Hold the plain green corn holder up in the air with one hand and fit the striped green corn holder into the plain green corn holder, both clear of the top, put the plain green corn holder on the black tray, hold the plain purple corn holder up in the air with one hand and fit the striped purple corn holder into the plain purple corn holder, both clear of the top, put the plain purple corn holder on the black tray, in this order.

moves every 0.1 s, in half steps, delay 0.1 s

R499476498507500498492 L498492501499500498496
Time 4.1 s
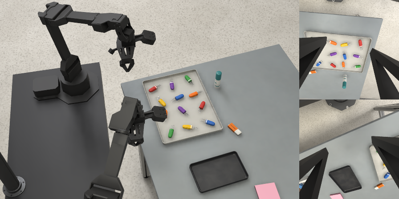C552 R474815448500600499485501599066 L467794520499600501485499599066

R507486506509492498500 L509500505499504498500
R517502520511482497487 L524516511496512501495
R540514541523460492500 L549534525492526500500
R564534566533440487494 L576550541488542499496
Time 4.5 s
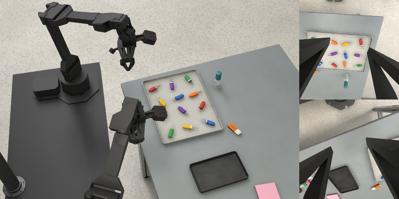C552 R476817450501600503476498597051 L469795521499600499491501600057

R586558585542420479500 L598564557485554496500
R601574596546410470495 L613574570482562491496
R607592599546408461500 L622582577481566488500
R605602597546414457500 L629582579482566484497
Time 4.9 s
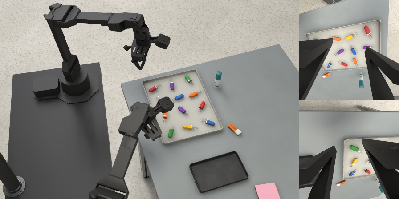C552 R491830466508595529429485568040 L487807531501599489530510595046

R597608590542422456500 L629586579483566480500
R588606577537432457500 L630590577483564479496
R574592563530446461500 L627596574484562477500
R558570546523462469500 L623602571484560477497
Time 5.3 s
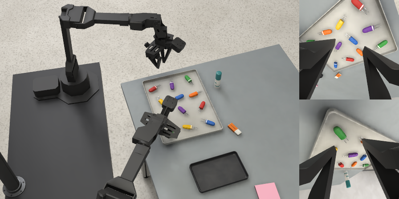C552 R503845477513587548407493537040 L504821541504598481560513579042

R537542529516478480500 L617608569486556477500
R522518519 L614614568486556477500
L608612566488552476500
L599608562488548476500
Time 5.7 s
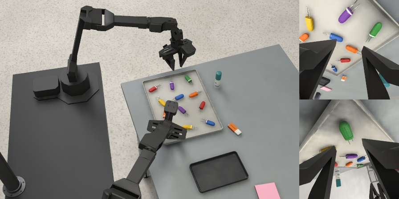C552 R507853480515583554404499528040 L522841552506596471585510551039

L583590551490538478500
R505482504505500497500 L566566538492528483500
L547540524496518486500
hold
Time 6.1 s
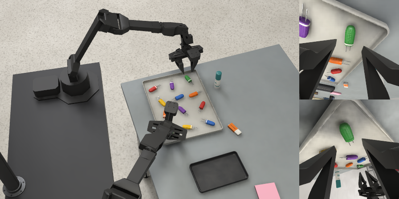C552 R507853480515583554404499528040 L530854558507594466593506536039

hold
hold
R503476503505500497495 L510484501500498494497
R505462506507498496500 L506474493502490492500
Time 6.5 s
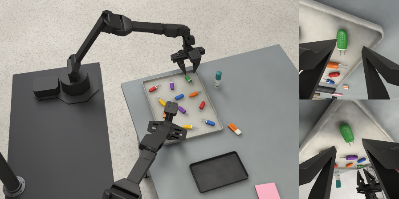C552 R507853480515583554404499528036 L531855558508594466593505536036

R504448507510498493497 L503466484502482492497
R502454507509496490500 L498472472504474493500
R498464506510494488500 L499474466505472491500
R498468506 L500492471504478493500
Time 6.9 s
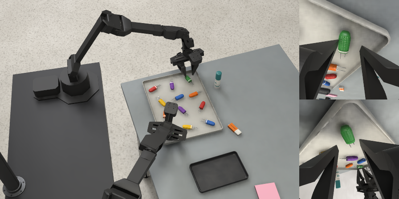C552 R507855480515583554404501526033 L530857555510594468588506547033

R498464508509494490500 L500510479501486496500
R500452508 L499504487
R502444509510498493500 L502496494
hold
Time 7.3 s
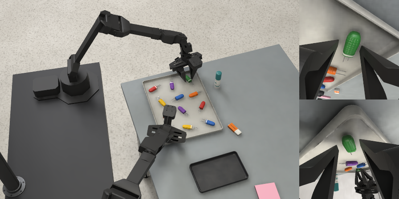C552 R507859479516583554403503524033 L530860553512595470585505552033

R502440509
hold
hold
R500440508 L505488497
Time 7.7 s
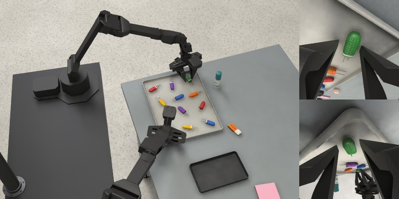C552 R507859479516583554403503524033 L530860553513594470585505552033

R500444508 L508484500
R500442508
R502436509512500495467 L510484501501500496467
hold
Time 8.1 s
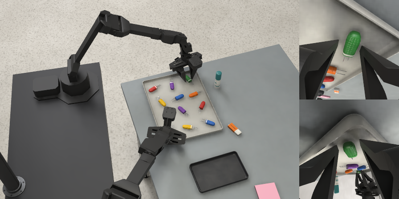C552 R507860479516583554403503524031 L530860553512594470585506552028

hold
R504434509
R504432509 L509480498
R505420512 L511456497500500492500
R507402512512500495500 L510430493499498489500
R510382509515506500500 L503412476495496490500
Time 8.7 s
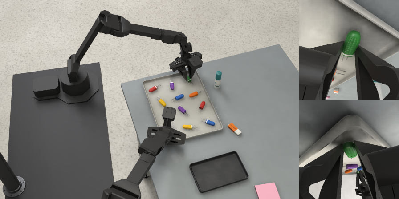C552 R506860479515583554403502524017 L530860553512595470585506552017

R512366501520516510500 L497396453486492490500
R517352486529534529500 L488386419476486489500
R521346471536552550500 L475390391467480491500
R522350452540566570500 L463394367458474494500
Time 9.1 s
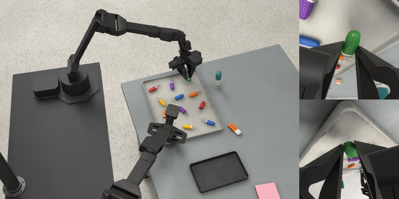C552 R508850476510581558411482541017 L527850542514590460580513558018

R523358442542576585500 L460394351451472496500
R523362436541580595500 L454398343446472499500
R523362436538582600500 L449400338446472501500
R523364436532580605500 L446404335445474503500
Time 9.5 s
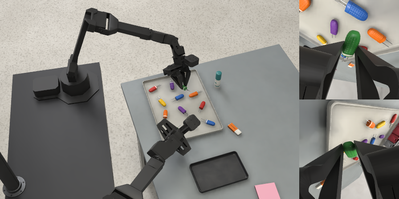C552 R510841468499574567449442564017 L520841522518580442571530564017

R521368435529576608500 L445404330444474507500
R521372435524570611500 L445402330441476508500
R521376435521566614500 L444402332441478510500
R521380433516562617500 L444402334440480512500
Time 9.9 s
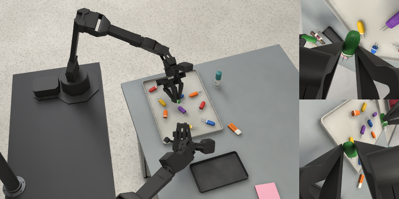C552 R513830459486563577521426564017 L512833497521562425559554561017

R521382433512558618500 L441404335441482516500
R520386431507552619500 L443422336442482521500
R519390433503548621500 L445438338443484525500
R521406433498544624500 L449436338441488525500
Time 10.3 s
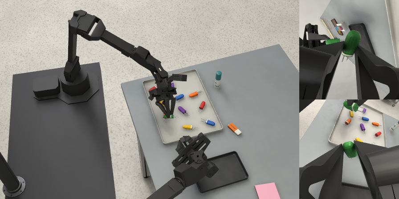C552 R517822449473549583580462547017 L504824472523541412545576547017

R525420436493538627500 L451432338441492525500
R525428436488532628500 L451434336440494527500
R525432436484528629500 L451432336440496527500
R527440435479522629500 L459434347445498524500
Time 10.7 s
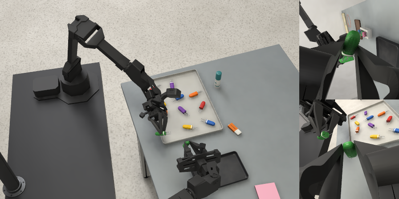C552 R520813439461530587589538527017 L496815445523513404530593520017

R527444435476516628500 L471442363452500522500
R525448434476510620500 L492452390464500517500
R522452438475504609500 L512460416474500509500
R518458451481502586500 L524470445
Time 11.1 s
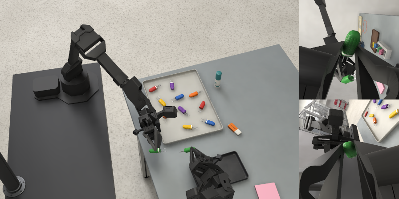C552 R523808430453516587552584513017 L493811430522499403521598504017

R514464465486500563500 L528476468
R510472478494498536500 L521480483
hold
hold
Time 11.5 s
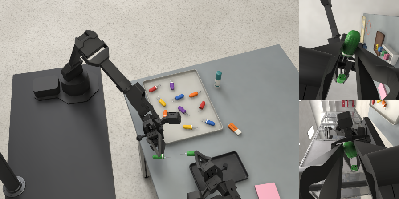C552 R525805426449509586526596506017 L497810426523497403520598502017

hold
R496476499503500497500 L512478501499500498500
R494470498 L520478504501500498500
R494468498 L527478508
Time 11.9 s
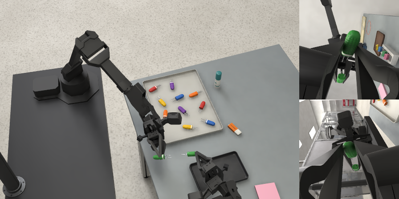C552 R525805426449508585525597506017 L498810426522498402519598503017

L533480509501500498500
L538478507
L543474502
L546470499
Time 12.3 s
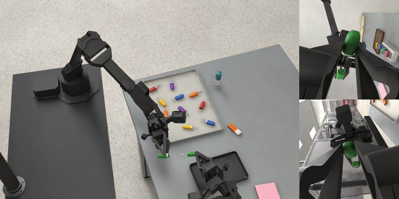C552 R525805426449508585525597506017 L502810427522499402518598503017

L547470497
L538474498
hold
hold
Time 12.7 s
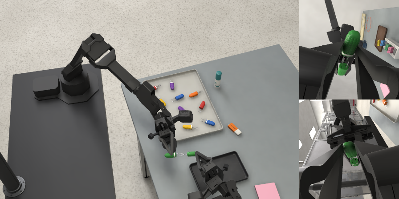C552 R525805426449508585525597506017 L507809426522499402518598504017

hold
L506476502
L508476500497500497500
L512476501
L514476502
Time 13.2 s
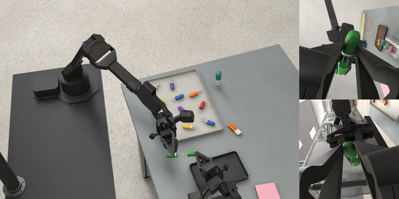C552 R525805426449508585525597506017 L508809426522500402518598504017

hold
hold
hold
hold
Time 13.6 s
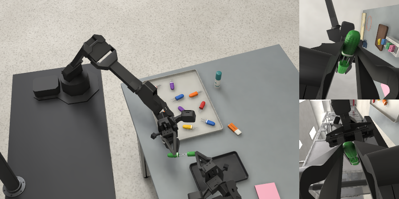C552 R525805426449508585525597506017 L509809426522500402518598504017

L506478502
L508478502
L510478503
L510478503
L510476503
hold
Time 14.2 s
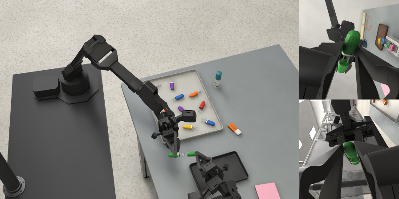C552 R525805426449508585525597506017 L510809426522500402518598504017

L508476500
hold
L506476500
L506476502
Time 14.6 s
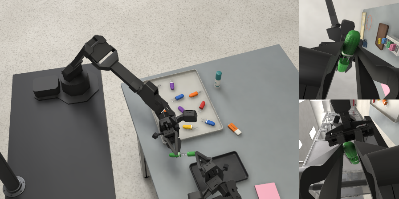C552 R525805426449508585525597506017 L510809426522500402518598504017

R492468500 L509474505
R490470499 L511474505
R487470501504498495500 L512472508495498496500
R485470502 L514472510
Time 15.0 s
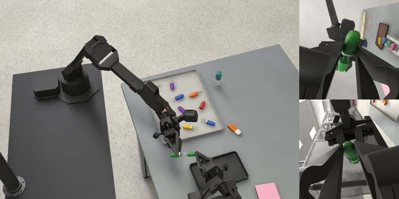C552 R525806426449508585525597505017 L511809426521500402518598504017

R485468502
hold
hold
R487466501504498493500
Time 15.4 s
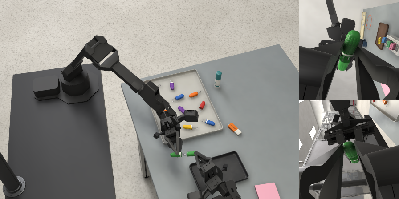C552 R525806426448508585524597506017 L511809426522500402518598504017

hold
R485468500 L514470510495496494500
R477474502501494496500 L529470517495492496500
R465482505501490498500 L545468523495488496500
R458484509498486499500 L560462530494486498500
R451484511498484499500 L573458536494484498500
R451484513499484498500 L576454541
R450486515499484498500 L578454545493482496500
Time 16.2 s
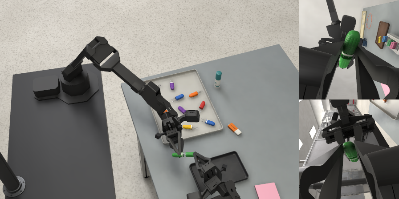C552 R524807426447508584523597505017 L514809426523500403517599504017

L574456546
L574454548
L573454550
R451482519 L565454550493484496500
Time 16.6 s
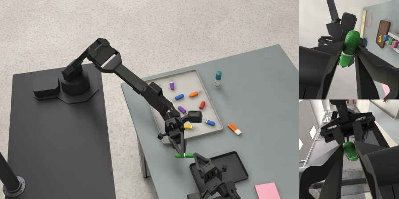C552 R524807425447508585523597505017 L515809425522500403517599504017

R471472515502492494500 L538452536493492494500
R491462510506500493500 L509452519494500492500
R498460506506504493500 L500456515496502493500
R503458505 L497458512496502491500
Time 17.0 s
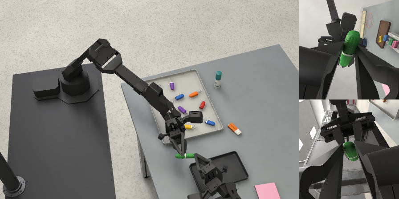C552 R524807425448508585523597505017 L515808425521500402517599504017

R499460502 L497456510
R496460501 L499454510494500492500
R496460501506500493500
L500454508
hold
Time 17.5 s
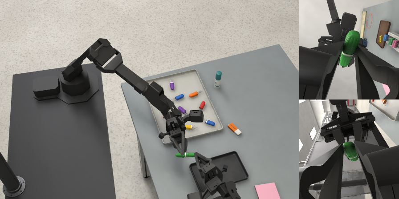C552 R525806426448508585524597505017 L516808426521500402518598504017

R494462498
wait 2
L498456508495500494521
L497454510
L494448519
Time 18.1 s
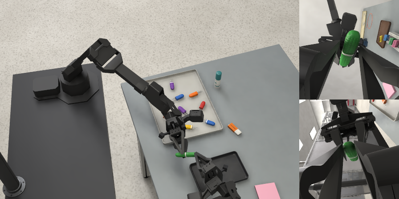C552 R525806426448508585524597505017 L516808426521500402517598504038

L491442533
R492462498507502481500 L487440552498502501500
R492462500510504465500 L484434570502502509500
R493468502516506436500 L486440585509500527500
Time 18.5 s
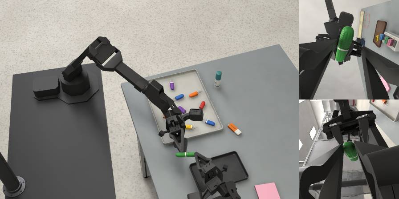C552 R525807426449509586528596506017 L515810431520503402512599506038

R494466505522508409500 L490452593516496544500
R498470506525506384500 L495456596523492559500
R502476507523502369500 L501458596529486567500
R504482507519496362500 L505466599533480572500
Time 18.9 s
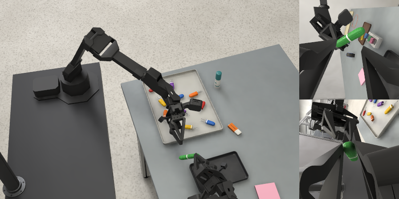C552 R526810427460524588571569513017 L515811444519522404478596518038

R506488508514490358500 L508478604537472575500
R506492508507484359500 L512484610539464574500
R508494509501478359500 L515490615543456575500
R506498508495472359500 L516514617547450576500
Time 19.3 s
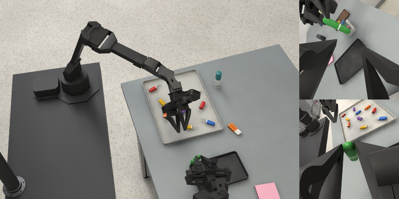C552 R528816428478544587597504522017 L516818459516552416432567529038

R508500509490466360500 L519538622551442577500
R508504509483462364500 L519550622552434573500
R507506510478456367500 L519558622555428568500
R509508511471452371500 L518568620557422562500
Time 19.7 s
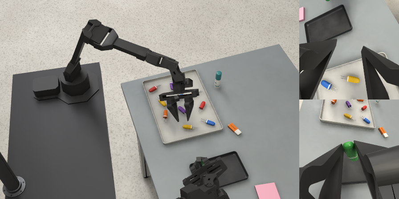C552 R530825429498561579571445544017 L518827477511579439404523513038

R512514510466446374500 L516572619557418556500
R514534510457442382500 L518574620559414548500
R514554508449438388500 L518574618559412540500
R514560508441434394500 L518570611558416531500
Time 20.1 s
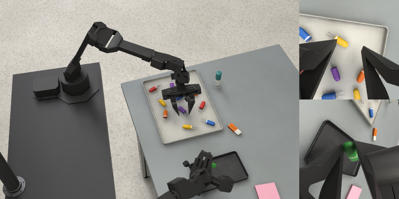C552 R533835430521574564504434575017 L520842497503597476407494464038

R516564511436432398500 L517562599554422522500
R517564513433430406500 L515546579542438514500
R520558518434432412500 L513530558531456507500
R514558517441440429500 L510512536518474501500
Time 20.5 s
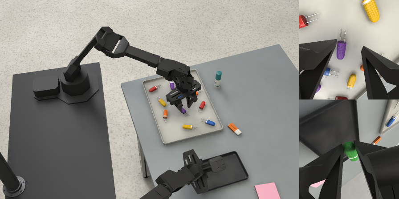C552 R535847431539580546451476584017 L521852509498600499424497435038

R509560513451452446500
R504554509466468465500
R499550504480482482500
R496544501490490493500
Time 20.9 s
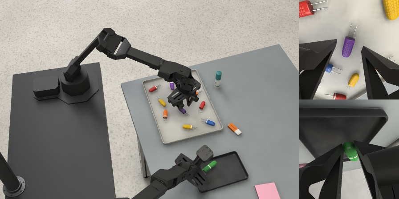C552 R536855432546580538435501576017 L522853510497600502426499432038

R494536498494496498500
R495526496496498501500
R497518497498500501500
hold
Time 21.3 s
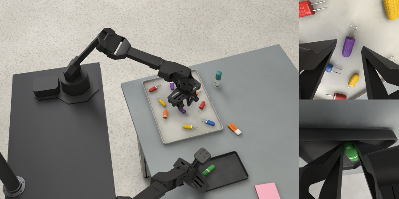C552 R535860431545581536434503575017 L522853510497600502426499432038

hold
R499478504503500497500 L503480505500500494497
R500452506507500496500 L500480508498500493495
R500446506508500494500 L495506509497500495500
R500446506508500494515 L493526509499500498500
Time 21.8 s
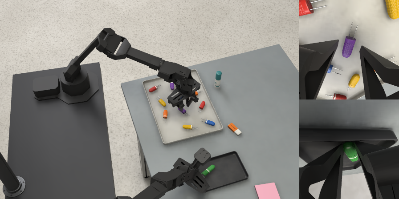C552 R535860431545582536434503575017 L521856511497600502426499432033

R502446507 L496528507
L499524504499500498500
L501514502
R504442507 L503506503
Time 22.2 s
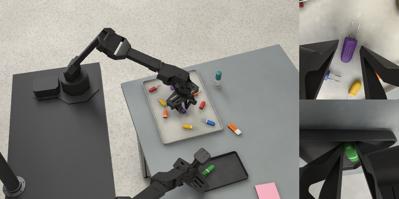C552 R535860431545582536434503575019 L520860512497600502426499432033

R505426510510500493500
R507408512511500491500
R509390513
R509382511
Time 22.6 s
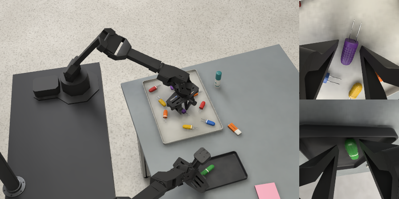C552 R535856431545581536435503576032 L520861512497600502426499432033

R507384510511498491500
R505392510
R505406510
hold
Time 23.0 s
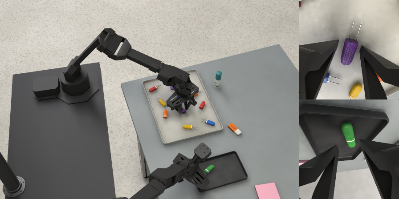C552 R535850431545581537434503575032 L520861512497600502426499432033

hold
hold
L502494501501500498467
hold
